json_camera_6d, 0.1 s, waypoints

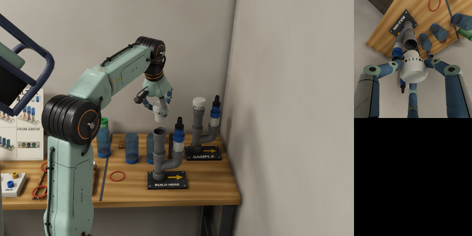R -56 -39 1200, 10 65 76, -37 -68 63, 52, tips 0 -34 146, 30 18 147, -28 16 146. Base. Camera 896, 4 -87 -50
{"arm": {"position": [-0.056, -0.039, 1.200], "rotation": [-0.922, 0.347, -0.174, -0.375, -0.678, 0.632], "gripper": 0.052, "thumb": [0.000, -0.034, 0.146], "index": [0.030, 0.018, 0.147], "middle": [-0.028, 0.016, 0.146]}, "base": [0.000, 0.000, 0.000]}

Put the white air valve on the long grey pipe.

{"arm": {"position": [-0.058, -0.024, 1.207], "rotation": [-0.934, 0.330, -0.137, -0.338, -0.687, 0.643], "gripper": 0.038, "thumb": [0.000, -0.023, 0.143], "index": [0.016, 0.008, 0.142], "middle": [-0.016, 0.009, 0.142]}, "base": [0.000, 0.000, 0.000]}
